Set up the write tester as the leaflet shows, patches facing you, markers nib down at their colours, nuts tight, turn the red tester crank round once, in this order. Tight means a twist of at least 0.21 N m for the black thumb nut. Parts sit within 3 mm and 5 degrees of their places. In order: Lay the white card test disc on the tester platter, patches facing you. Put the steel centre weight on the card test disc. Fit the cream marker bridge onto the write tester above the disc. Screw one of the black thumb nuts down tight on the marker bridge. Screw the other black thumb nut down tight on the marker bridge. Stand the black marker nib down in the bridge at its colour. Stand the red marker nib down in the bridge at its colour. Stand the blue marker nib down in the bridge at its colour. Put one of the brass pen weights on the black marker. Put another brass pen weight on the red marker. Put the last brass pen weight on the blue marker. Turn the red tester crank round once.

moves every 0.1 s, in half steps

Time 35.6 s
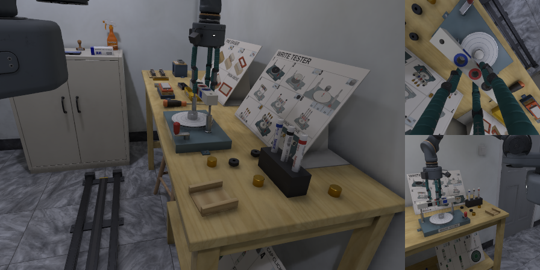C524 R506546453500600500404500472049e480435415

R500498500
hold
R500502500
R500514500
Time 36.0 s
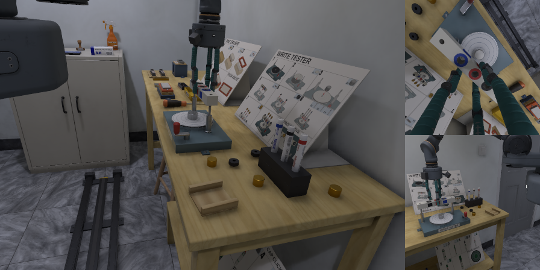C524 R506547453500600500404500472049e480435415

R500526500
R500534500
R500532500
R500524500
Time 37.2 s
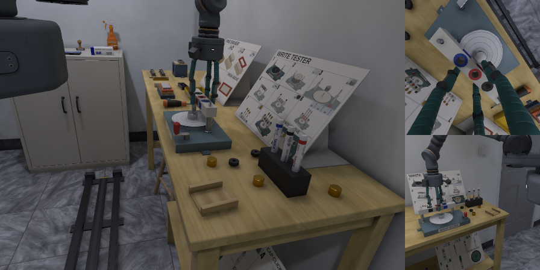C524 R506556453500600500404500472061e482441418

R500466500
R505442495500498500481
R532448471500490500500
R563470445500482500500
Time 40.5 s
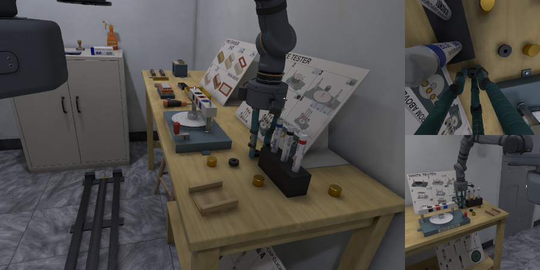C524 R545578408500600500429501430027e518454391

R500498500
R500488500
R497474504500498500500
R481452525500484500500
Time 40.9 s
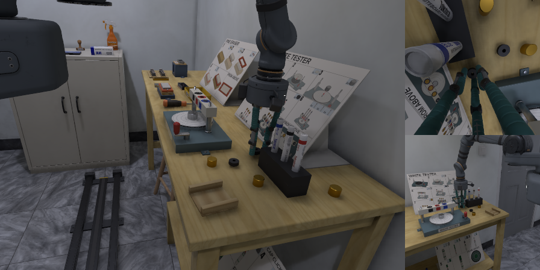C524 R545575408501600501429501430026e517452391

R464432550500468500500
R456426563498462500500
R451426566498462502500
R451434566500462502500
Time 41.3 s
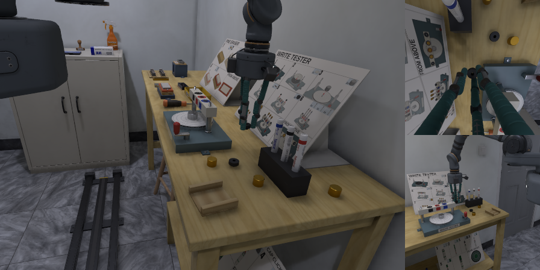C524 R536559420501600500450501413026e506439397

R448442572500460502500
R443452577500460502500
R440462580500460500500
R440468580500462500500
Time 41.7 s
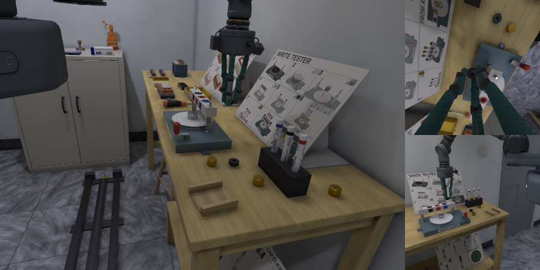C524 R524548437501600500479500402026e495434405

R440472582500462500500
R439474584502462500500
R437476584502462500500
R437484584500462500500
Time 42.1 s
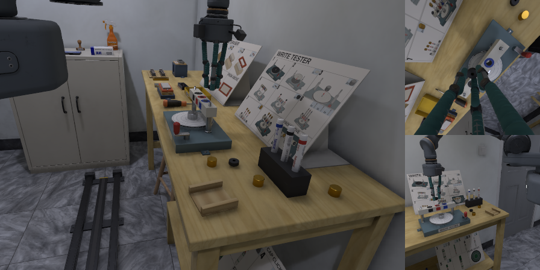C524 R510542456501600500508500400026e484435414

R435492586500462500500
R435504587502462500500
R443512579502464500500
R465510548502478500500
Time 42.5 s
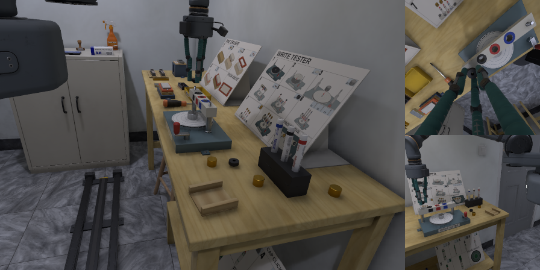C524 R496542474500600500536500407026e475445424

R489502516
hold
hold
hold
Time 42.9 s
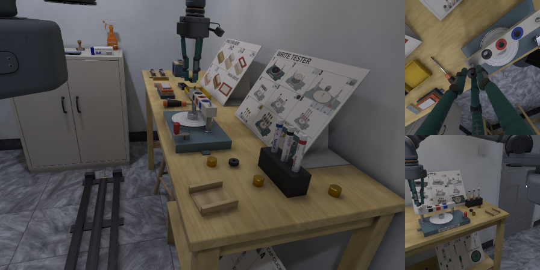C524 R495542476500600501539501408026e474446425

hold
R502502502
hold
hold
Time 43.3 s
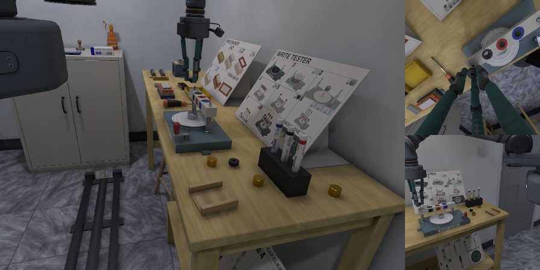C524 R495543476500600501539500408026e474446425

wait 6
R498500500
hold
hold
hold
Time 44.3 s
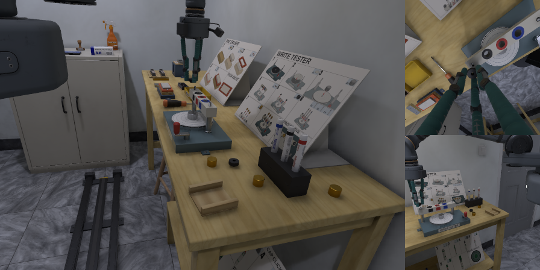C524 R494543476500600501539500408026e474446425

R511508494
R520516490
R516514493
hold
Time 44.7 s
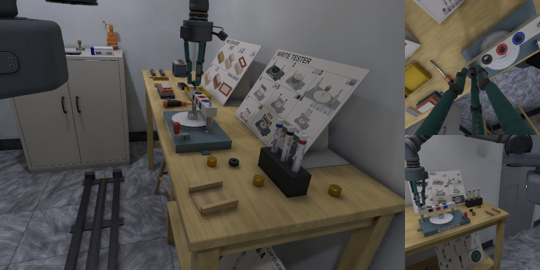C524 R498545475500600501539501408026e476447425

hold
hold
R500500500
hold
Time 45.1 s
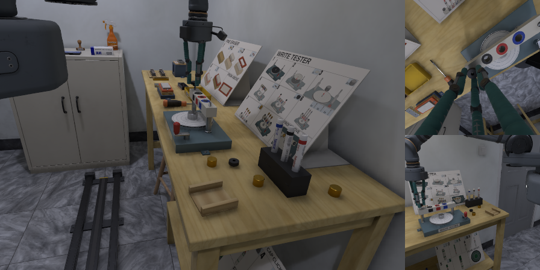C524 R497545475500600501539500408026e476447425

hold
R502500500
hold
hold
hold
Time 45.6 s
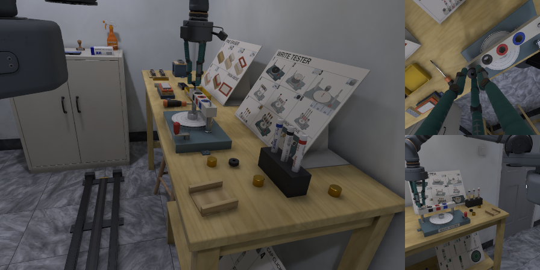C524 R498545475500600501539500408026e476447425

R500502500
R498506500
R498508500
R500508500
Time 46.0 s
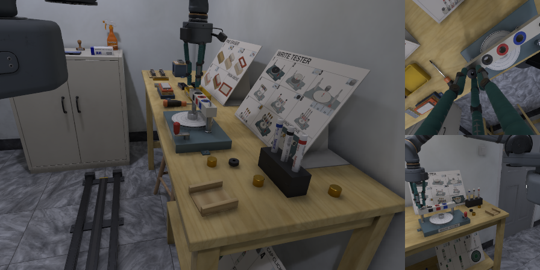C524 R497546475500600501539500408026e476448425

R500504500
hold
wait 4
R498500500
hold
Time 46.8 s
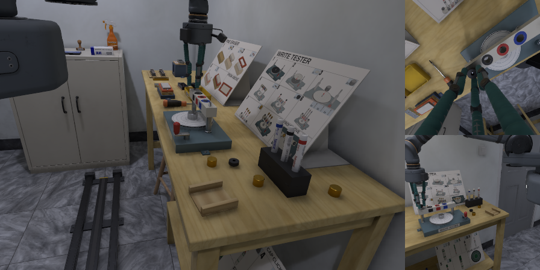C524 R497547475500600501539500408026e476448425

hold
R500502500
R500506500
R500506500
R498504500500506500500
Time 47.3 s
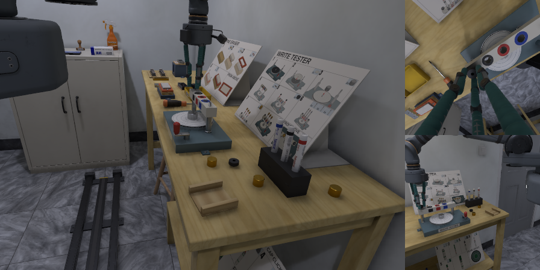C524 R497548475500600501539500408026e476449425

R498502500500544500500
R498502500500586500500
R498502500500604500500
R498502500500606500500
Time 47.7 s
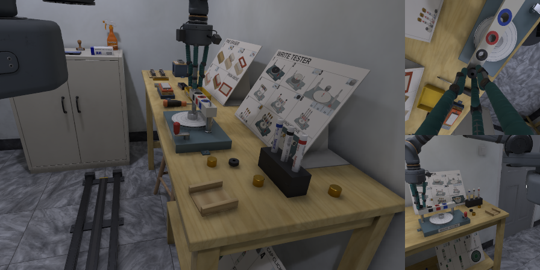C524 R497548475501600501486501401026e475448426

R498502500500606500500
R498502500500606500500
R498502500500606500500
R498502500500604500500e486506508
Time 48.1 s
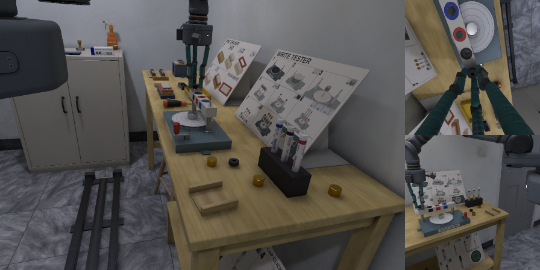C524 R497548475501600501418501442026e474448426

R498502500500604500500
R498502500498608500500
R498502500500606502500
R498502500500606500500
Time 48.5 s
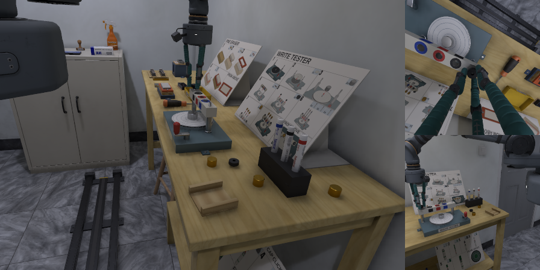C524 R497548475500600501402500519026e472449427

R498502500498606500500
R498502500500606500500
R498502500500606500500
R498502500500606500500
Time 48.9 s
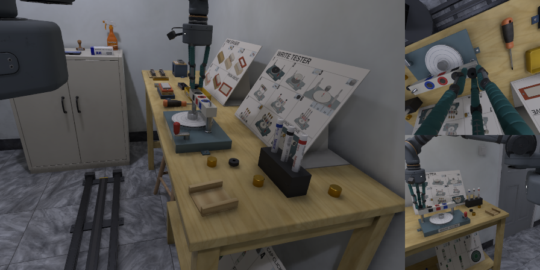C524 R497548475500600501446500584026e470451427

R498502500500606500500
R498502500500606500500
R498502500500606500500
R498502500498606502500e492520500
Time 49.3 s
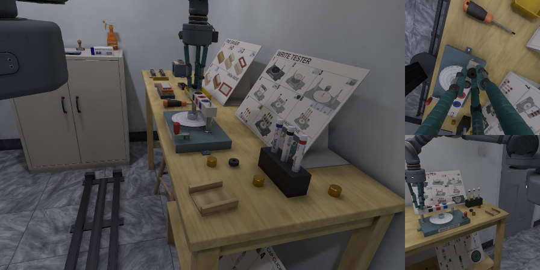C524 R497548475501600501524499597026e468452427

R498502500498608500500
R498502500500606500500
R498502500500606500500
R498502500498606500500
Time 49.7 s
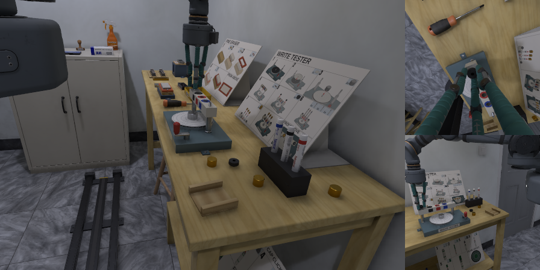C524 R497548475500600501587499549026e467456427

R498500500498606500500
R498500500500604500500
R498500500500606500500e490526498
R498502502498596500510
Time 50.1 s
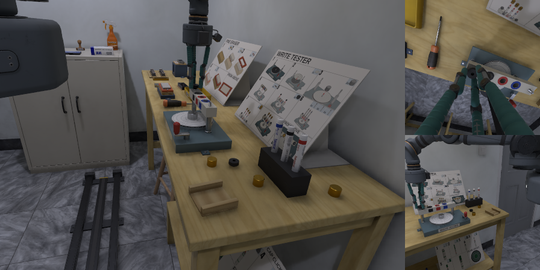C524 R498548475500600501596500471026e465459427

R498504502500546500500
R498506500500486500500
R500504500500434500500
R502500500500402500500
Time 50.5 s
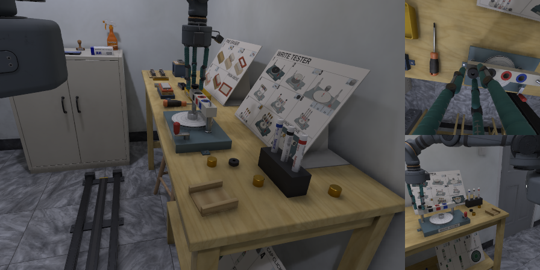C524 R497549475500600500596500472036e465460427

R502500498500392500500
R502498500500392500500
R500498500500390502500
R500500500502390502500
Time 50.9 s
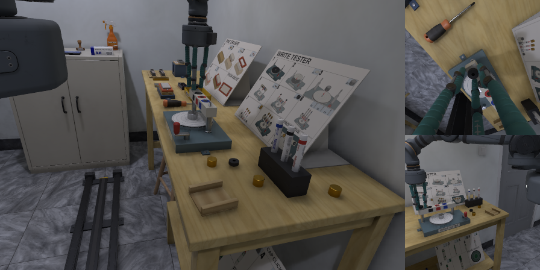C524 R497548475500600500585500553036e467456427

R502500500502392500500
R500500500500390500500
R498500500500390500500
R500500500502390500500
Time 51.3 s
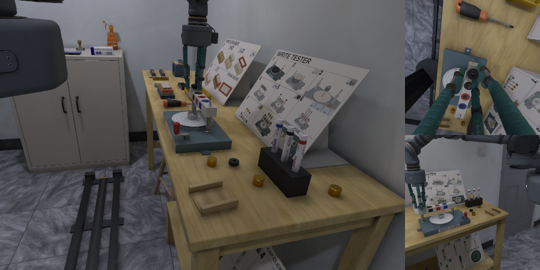C524 R497549475501600500517500599036e468453428

R500500500502392502500
R500500500500392502500
R502500500500392500500
R502500500500392500500
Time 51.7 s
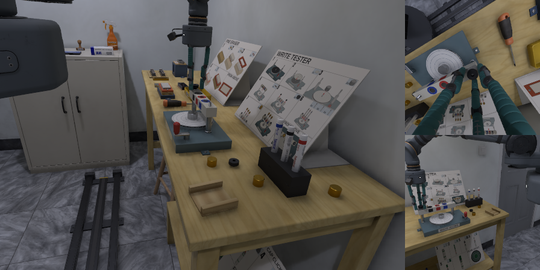C524 R497549475500600500439500579036e470451427

R500500500500392500500
R500500500500390502500
R500500500500390502500
R500500500500390500500
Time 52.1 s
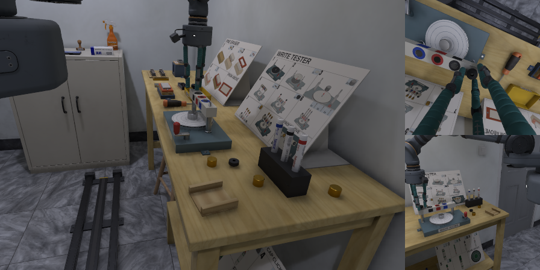C524 R497549475500600500400500508036e473450427

R500500500502390500500
R500500500500390502500
R500500498500390502500
R500500500500392500500
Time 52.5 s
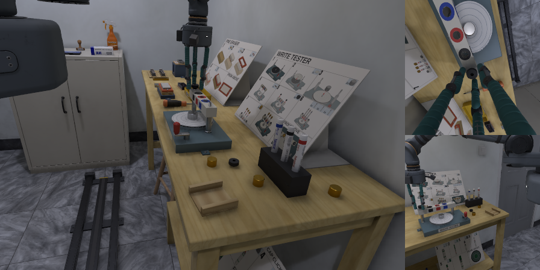C524 R497549475500600500428500431036e474449426

R500500500500392500500
R498500500500390502500
R500500500500392502500
R502500500502398500500
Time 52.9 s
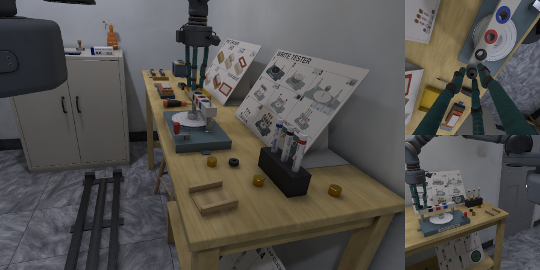C524 R497549475500600500503500400036e476450426

R500500500502436500500
hold
hold
hold
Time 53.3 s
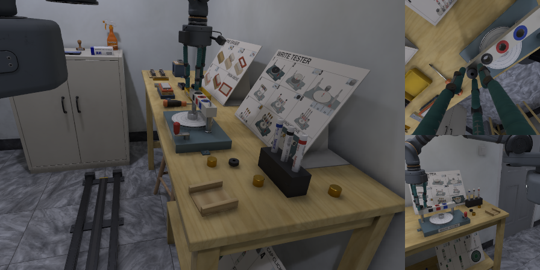C524 R497549475500600501531501405036e476449425

R502500500498544500487
R502500500498588500500e487500506
R498500500500604500500
R496500499500604500500
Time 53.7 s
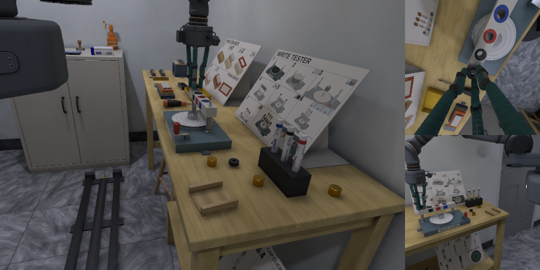C524 R497549475500600500478500402027e475449426

R498500500500604500500
R498500500498604500500
R498500500498604500496
R498500500500606500500
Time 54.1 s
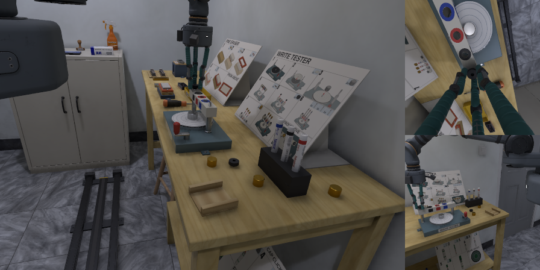C524 R497549475500600500415500447026e473449427

R498500500500604500500
R498500500500604500500
R498500500500606500500
R498500500498606500500
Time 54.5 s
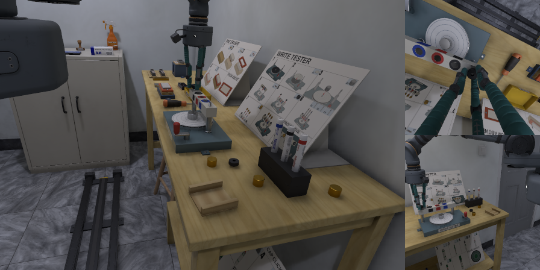C524 R497549475500600501403500525026e472450427

R498500500498604500500
R498500500500604500500
R498500500500604500500
R498500500500604500500
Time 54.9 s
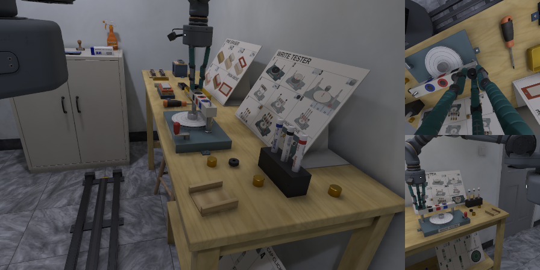C524 R497549475500600500450500586026e471451427

R498500500500604500500
R498498500498604500500e486516499
R498498500498606500500
R498498500498604498500
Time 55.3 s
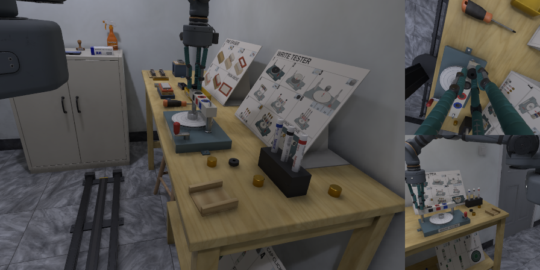C524 R497549475500600500527500596026e468454427

R498498500500604498500
R498498500500604500500
R498498500500604500500
R498498500500604500500
